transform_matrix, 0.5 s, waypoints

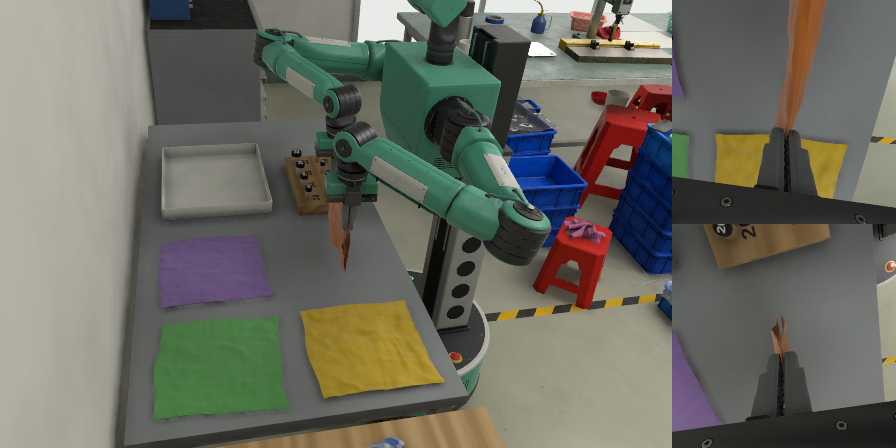R 361 157 176, 1 0 -100, -99 11 -1, 3. L 387 361 176, 0 -1 -100, -99 12 0, 2. Base. Camera 739 1407 938, -24 -79 -57, -97 25 6
right matrix: -0.109 -0.994 0.013 0.361 -0.994 0.109 -0.004 0.157 0.002 -0.013 -1.000 0.176; gripper: 0.003
left matrix: -0.119 -0.993 0.003 0.387 -0.993 0.119 -0.009 0.361 0.009 -0.004 -1.000 0.176; gripper: 0.002
base: 0.000 0.000 0.000

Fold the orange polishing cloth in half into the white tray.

right matrix: -0.105 -0.994 0.017 0.391 -0.994 0.105 -0.008 0.142 0.006 -0.018 -1.000 0.178; gripper: 0.005
left matrix: -0.110 -0.994 0.006 0.415 -0.994 0.110 -0.010 0.347 0.010 -0.007 -1.000 0.179; gripper: 0.001
